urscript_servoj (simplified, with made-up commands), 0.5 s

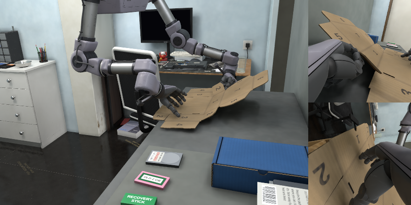R joints -18 8 111 60 -73 -126, 348 -155 857, 59 25 -77, -31 95 7, 96, tips 9 -15 121, 26 107 124, 5 106 125, -16 106 122, -40 102 103. L joints 20 9 54 86 -81 -55, 464 113 866, -32 -74 -59, -72 59 -36, 0, tips 32 -78 94, 26 -108 122, 5 -40 64, -11 -38 59, -27 -36 54. Torso joints 666. Base. Camera 774 -1171 1297, -44 83 -34, 89 46 -5
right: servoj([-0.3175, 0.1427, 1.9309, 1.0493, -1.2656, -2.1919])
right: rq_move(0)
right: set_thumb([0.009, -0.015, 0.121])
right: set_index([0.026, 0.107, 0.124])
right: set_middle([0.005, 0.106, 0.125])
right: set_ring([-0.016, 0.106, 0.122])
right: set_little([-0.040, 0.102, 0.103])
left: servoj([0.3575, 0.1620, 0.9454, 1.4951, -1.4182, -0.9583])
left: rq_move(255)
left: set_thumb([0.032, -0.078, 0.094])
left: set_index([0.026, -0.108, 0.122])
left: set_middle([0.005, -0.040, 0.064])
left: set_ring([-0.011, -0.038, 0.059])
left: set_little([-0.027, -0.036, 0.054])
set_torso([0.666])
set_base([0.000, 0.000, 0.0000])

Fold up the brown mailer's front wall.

right: servoj([-0.3108, 0.1335, 1.8944, 1.0436, -1.2668, -2.2128])
right: rq_move(13)
right: set_thumb([0.029, -0.006, 0.125])
right: set_index([0.026, 0.102, 0.126])
left: servoj([0.4956, 0.1323, 0.8712, 1.3246, -1.7074, -0.9850])
left: set_thumb([0.033, -0.078, 0.095])
left: set_index([0.027, -0.116, 0.119])
set_torso([0.665])
set_base([0.000, 0.000, -0.0001])
